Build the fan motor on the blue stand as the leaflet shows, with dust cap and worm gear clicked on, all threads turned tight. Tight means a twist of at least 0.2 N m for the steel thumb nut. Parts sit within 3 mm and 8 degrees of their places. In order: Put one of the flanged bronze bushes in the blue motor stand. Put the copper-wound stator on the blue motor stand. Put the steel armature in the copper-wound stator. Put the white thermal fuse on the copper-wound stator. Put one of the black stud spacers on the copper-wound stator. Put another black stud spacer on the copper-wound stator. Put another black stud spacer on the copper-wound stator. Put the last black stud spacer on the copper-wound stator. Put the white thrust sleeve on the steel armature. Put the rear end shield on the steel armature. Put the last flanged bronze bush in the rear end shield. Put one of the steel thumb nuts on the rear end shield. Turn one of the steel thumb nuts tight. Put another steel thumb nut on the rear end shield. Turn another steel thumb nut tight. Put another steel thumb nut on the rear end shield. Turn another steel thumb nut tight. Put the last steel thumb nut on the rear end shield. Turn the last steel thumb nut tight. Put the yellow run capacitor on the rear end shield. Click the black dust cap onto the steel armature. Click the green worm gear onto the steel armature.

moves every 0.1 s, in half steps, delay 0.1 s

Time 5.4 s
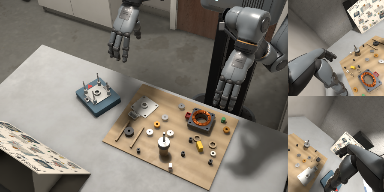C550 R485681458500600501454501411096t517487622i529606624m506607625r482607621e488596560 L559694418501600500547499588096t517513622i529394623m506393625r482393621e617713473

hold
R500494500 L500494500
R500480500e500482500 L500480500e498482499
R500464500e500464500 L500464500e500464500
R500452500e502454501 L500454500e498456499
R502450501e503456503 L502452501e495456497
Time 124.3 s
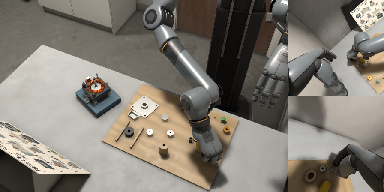C550 R549744390500600500542500409004t516537623i525559625m506556624r487542557e508682495 L586681408500600501556499583096t517513622i529394623m506393625r482393621e645692473

R423470564e432486569
R420476568501502498500e433478571
R420482568501504498500e439476573
R420484568
R420484568501504498500
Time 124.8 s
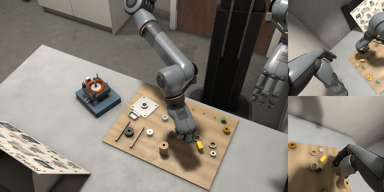C550 R529736407501600499539499408004t517537623i525559624m506556624r486543556e491678514 L585680408500600501556499583096t517513622i529394623m506393625r482393621e645692473

R418482567
R420482568500504500500
R420482568500504500500
R420484568
R420484568501502498500
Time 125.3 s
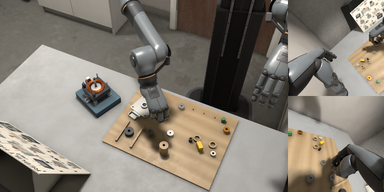C550 R507732425501600498535498407004t517537623i525559624m506556624r486543556e479667534 L585680408500600501556499583096t517513622i529394623m506393625r482393621e645692473

R420484568501504498500
R420482568500504500500
R420482568500504500500
R420484568501504498500
R420484566
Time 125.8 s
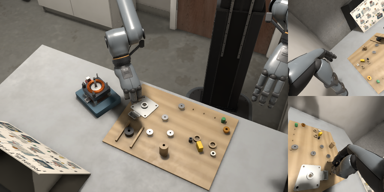C550 R485727443502600498533497405004t517537623i525559624m506556624r486543556e472646549 L585680408500600501556499583096t517513622i529394623m506393625r482393621e645692473

R420484566500504500500
R427486563
R433492559501502498500i499493497m500496498
R446498546
R468506529
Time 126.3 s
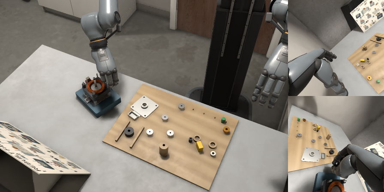C550 R464724460503600497530496405003t517537623i525559624m506556624r486543556e473633559 L585680408500600501556499583096t517513622i529394623m506393625r482393621e645692473

R484508514
Rt501507498i500496499m500498499
R500502500
hold
hold
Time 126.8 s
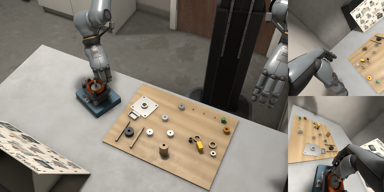C550 R459725464503600498530497405004t516537623i525559624m506556624r486543556e474635561 L585680408500600501556499583096t517513622i529394623m506393625r482393621e645692473

R501500502
R500502506502500501500
R500506506
R501510502
R500512500
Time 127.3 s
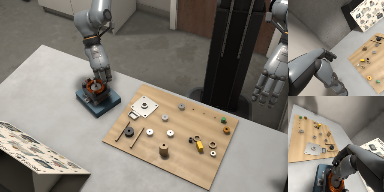C550 R459725465503600498530498405004t516537623i525559624m506556624r486543556e474635561 L585680408501600501556499583096t517513622i529394623m506393625r482393621e645692473

R500512500
R499512502
R500510500
R500510500
R500512500
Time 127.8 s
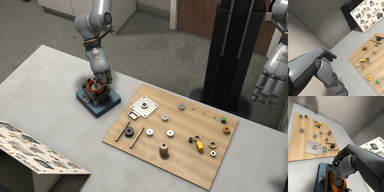C550 R459729465503600499530498405004t516537623i525559624m506556624r486543556e474637561 L585680408501600501556499583096t517513622i529394623m506393625r482393621e645692473

R500512500
R502510501
R500510500
R500512500
R499512502
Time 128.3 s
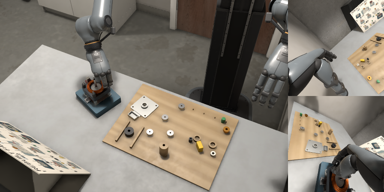C550 R459732465503600499530498405004t516537623i525559624m506556624r486543556e474640560 L585680408500600501556499583096t517513622i529394623m506393625r482393621e645692473

R499510502
R500510500
R502508501
hold
hold
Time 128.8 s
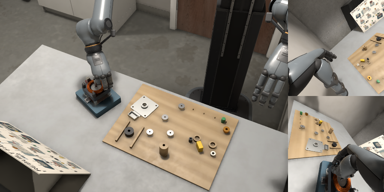C550 R459734465503600498530498405004t516537623i525559624m506556624r486543556e474642560 L585680408500600501556499583096t517513622i529394623m506393625r482393621e645692473

hold
Rt501504499i500497499m500499500
Rt500501500i500499500
Rt500499500i500501500m500501500
Rt500499500i500502500m500502500
Rt500498500i500502500m500502500
Rt500497500i500503500m500503500
Rt500496500i500504500m500504500
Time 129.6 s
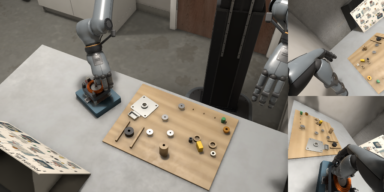C550 R459735465503600499530498405009t516535623i525561624m506559624r486543556e474642560 L585680408500600501556499583096t517513622i529394623m506393625r482393621e645692473

Ri500502500m500504500
Ri500499500r500499502
Rt501499500i500499500r500499505
Rt501499500r500499505
Rr500499505
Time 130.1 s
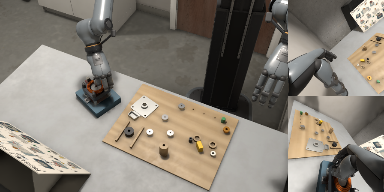C550 R459735465503600498530498405015t516531623i525563624m506563624r487542560e474642560 L585680408500600501556499583096t517513622i529394623m506393625r482393621e645692473

R500496500t500499500i500501500r500499505
R500486500r500499504
R500470500t500498500i500502500m500502500r500499503e496470501
R502450499
R510444492500502500500
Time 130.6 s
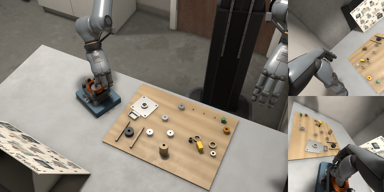C550 R459730465503600498530498405018t517529623i525564624m506564624r487540566e474639560 L585680408500600501556499583096t517513622i529394623m506393625r482393621e645692473

R530458479500504500500
R546478467500506500500
R559494456502510501500
R565504451501514502500
R569510450499514502500e495536486 Le501500498
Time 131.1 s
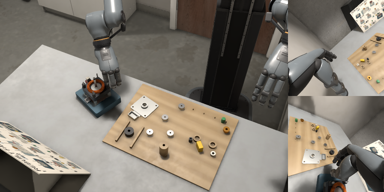C550 R470723458502600499524499403020t517529623i525565624m506565624r487540566e472627556 L585680408501600501556499583096t517513622i529394623m506393625r482393621e645692473

R577516450498516499500
R578520448500518500500
R580520443500518500500
R580520441499518502500
R584522440499518502500
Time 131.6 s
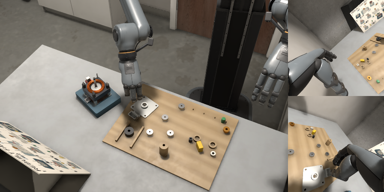C550 R491727443502600499509499400020t517529623i525565624m506565624r487540566e474650553 L585680409501600501556499583096t517513622i529394623m506393625r482393621e646692473

R582522439499518502500
R584522440499516502500
R583520444499516502500
R583520444500518500500
R582522441500518500500
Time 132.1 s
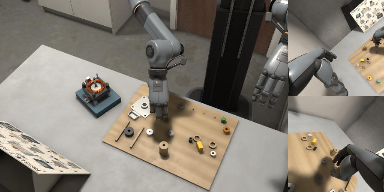C550 R514733427501600500492500400020t517529623i525565624m506565624r487540566e487677540 L585680408501600501556499583096t517513622i529394623m506393625r482393621e646692473

R582524441499516502500
R578524446499514502500
R571524451500512500500
R551522464500508500500
R533518478
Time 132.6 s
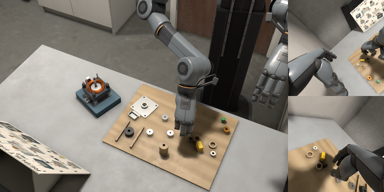C550 R535739413500600500479500402020t517529623i525565624m506565624r487540566e504690522 L585680408501600501556499583096t517513622i529394623m506393625r482393621e646692473

R515512490
R505504497500500500500
R500500500
hold
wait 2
R498508499
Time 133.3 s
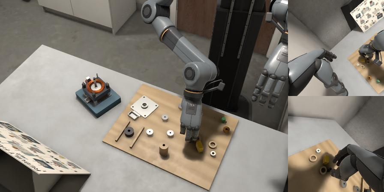C550 R538741411500600500478500402020t517529623i525565624m506565624r487540566e508692518 L585680408500600501556499583096t517513622i529394623m506393625r482393621e646692473

R498518499
R500530500
R501538498
R500534500
R500522500e501500498
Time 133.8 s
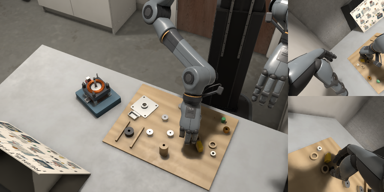C550 R537746411500600500478500402020t517529623i525565624m506565624r487540566e509692518 L585680408500600501556499583096t517513622i529394623m506393625r482393621e646692473

R500510500e497498497
hold
hold
Rt500503500i500498500m500497500
Rt500505500i500496500m500495500
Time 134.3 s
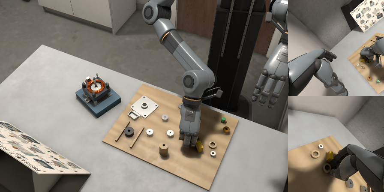C550 R537750410500600500478500402020t517529623i525565624m506565624r487540566e509692518 L585680408500600501556499583096t517513622i529394623m506393625r482393621e646692473

Ri500496500m500495500
Rt500504500i500496500m500495500
Rt500504500i500496500m500495500
Rt500504500i500495500m500495500
Rt500499500i500495500m500499500
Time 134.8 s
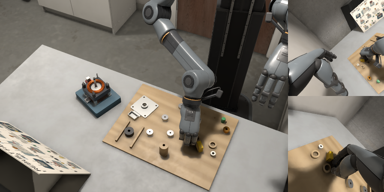C550 R537750410500600500478500402008t517534624i525559625m506558625r487540566e509692518 L585680408500600501556499583096t517513622i529394623m506393625r482393621e646692473

Rt500503499i500499500m500498499
Rt501509497i500498499m500497498r500500498
Rt501511497r500500497
Rt501509497m500497498r500500497
Rt501508498i500496498m500496498r500500497
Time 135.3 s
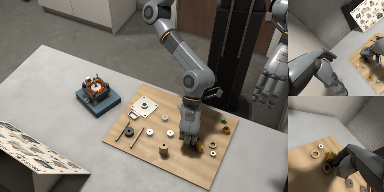C550 R537750410500600500478500402005t517536623i525559625m506557625r487540564e509692518 L585680408500600501556499583096t517513622i529394623m506393625r482393621e646692473

Rt501507498i500495498m500495498r500500497
Rr500500497
hold
Rr500501497
hold
R500498500
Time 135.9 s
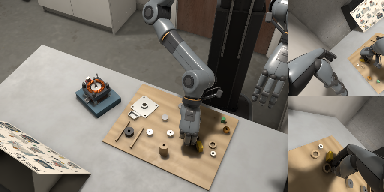C550 R537750410500600500478500402005t517536623i525558624m506556624r487541559e509692518 L585680408500600501556499583096t517513622i529394623m506393625r482393621e646692473

R500486500r500501498
R500472500
R495454503500502500500
R489442510500504500500
R473446522500510500500
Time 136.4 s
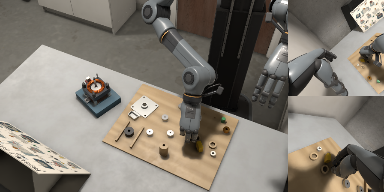C550 R537746410500600500478500402005t517536623i525558624m506556624r487542557e508692518 L585680408500600501556499583096t517513622i529394623m506393625r482393621e646692473

R458460534500520500500
R445472543500528500500t501509497i500495498r500501500
R443478545500534500500t502510497i500494498m500495498e491500543
R440482546500536500500t502511497e493500542
R440486546499538502500m500494498e497500541
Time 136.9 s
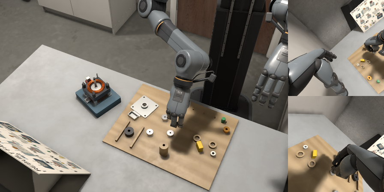C550 R525734420501600499458500409004t517536623i524558624m506556624r486543556e504691527 L585680408500600501556499583096t517513622i529394623m506393625r482393621e646692473

R440488548499538502500
R440488548500536500500
R438490548500536500500
R438490546501538502500
R440488546501538502500
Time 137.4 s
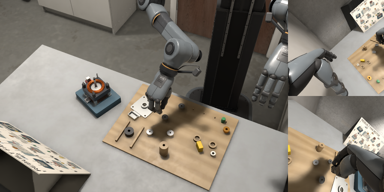C550 R509730432501600498430499429004t517537623i524558624m506556625r486543556e504691539 L585680408500600501556499583096t517513622i529394623m506393625r482393621e646692473

R442490547500536500500
R440490548500536500500e501498527
R440490548499538502500e500498523
R438488546499538502500
R440488546500536500500
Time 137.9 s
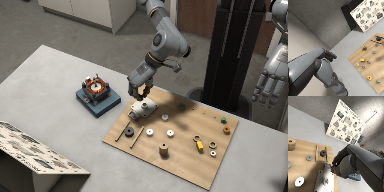C550 R493728443500600498411499454004t517537623i524558624m506556625r486543556e506691546 L585680408500600501556499583096t517513622i529394623m506393625r482393621e646692473

R440488546500536500500
R440490548501538502500t501508497i500495498m500495497
R440490548501536502500t501507498i500496499m500496498
R440490546499536502500t501509497i500495499e500498506
R440490546499536502500t501507498i500496499e497498503
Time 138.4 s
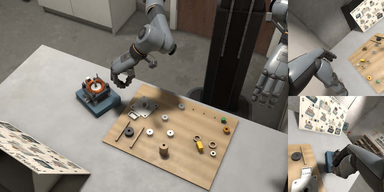C550 R475724457499600498400498491004t517536623i524558624m506556624r486543556e508692550 L585680408500600501556499583096t517513622i529394623m506393625r482393621e646692473

R438490548501538502500e500498500
R440492546502538501500t501508497e501500496
R440494546500536500500t501508498e499500496
R443498545500528500500e496498501
R448502540499520502500
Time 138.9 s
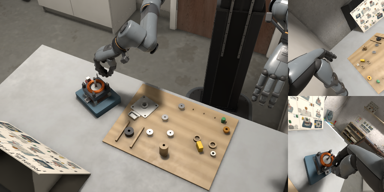C550 R458722470498600499403498525004t517536623i524558624m506556625r486543556e508691550 L585680408500600501556499583096t517513622i529394623m506393625r482393621e646692473

R463508529501512502500
R479514517
R492510506
hold
R500500500
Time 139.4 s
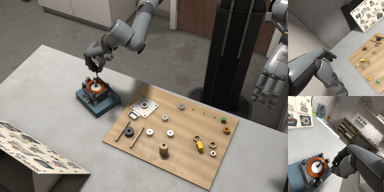C550 R449725477497600499406497535004t517536624i524558624m506556625r486543556e507691551 L585680408500600501556499583096t517513622i529394623m506393625r482393621e646692473

hold
hold
R496500499499500498500
R495502497
R497506497501500498500
R498510499
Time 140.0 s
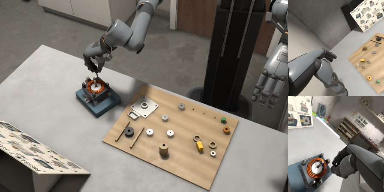C550 R448725476498600499406498535004t517536624i524558624m506556625r486543556e507691551 L585680408500600501556499583096t517513622i529394623m506393625r482393621e646692473

R500510500
R502512501
R502514501
R500498500t501510497i500495498
hold
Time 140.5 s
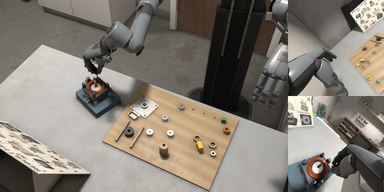C550 R448727476498600499406498535004t517536623i524558624m506556624r486543556e507691551 L586680409500600501556499583096t517513622i529394623m506393625r482393621e646692473

hold
Rm500495498
hold
hold
Rt501507497i500497499m500496498
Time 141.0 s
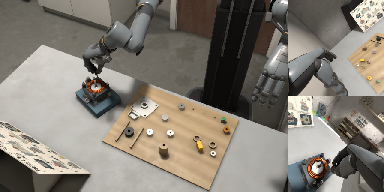C550 R448726476498600499406499535004t516536623i524557624m506556625r486543556e507691551 L585680408501600501556499583096t517513622i529394623m506393625r482393621e646692473

R499502498
R501502498t501507498
R502502499
R504502499
R504504501
